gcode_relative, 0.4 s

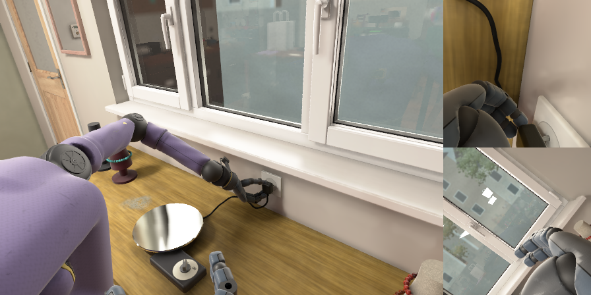R 464 -48 455, -43 90 9, 90 43 -4, 83, tips 17 -11 104, 26 92 107, 7 92 107. L 532 619 114, 97 23 -6, 6 -1 100, 33, tips 16 -11 106, 26 -60 107, 7 -60 107. Camera 566 -234 697, -17 88 -43, 98 15 -8

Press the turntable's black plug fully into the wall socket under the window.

T1 G91 G1 X-0.1 Y-0.4 Z0.0
T2 G91 G1 X3.8 Y7.3 Z0.8 A0.0 B0.0 C0.0 S18.5
